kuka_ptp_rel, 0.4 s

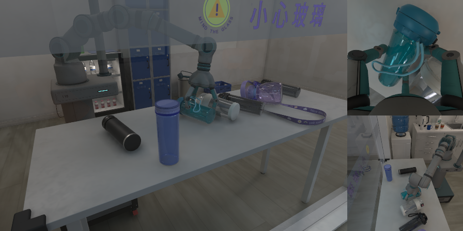R joints -52 55 11 48 -8 73 -49, 530 492 59, 3 -17 -98, -25 95 -17, 100, tips 0 -61 181, 48 29 179, -52 32 179. Camera 1314 -37 434, -82 42 -40, 46 89 -2

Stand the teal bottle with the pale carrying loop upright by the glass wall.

PTP_REL {A1 0.11, A2 -0.61, A3 -0.22, A4 0.14, A5 0.02, A6 0.66, A7 -0.20}
GRIP(84.9)
